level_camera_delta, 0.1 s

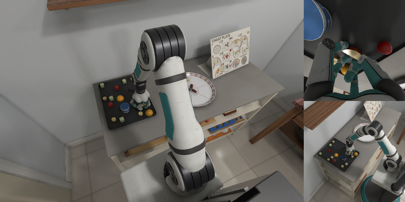R -66 778 565, 0 100 0, 98 0 20, 49, tips 0 -38 146, -20 7 93, 23 31 147, -12 16 147, -19 -6 146. Base. Camera 1639, 0 79 61, 100 0 0

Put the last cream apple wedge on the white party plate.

R500500500500500500489t500506501i500500500m496495500r503495500l506502500 B500500500
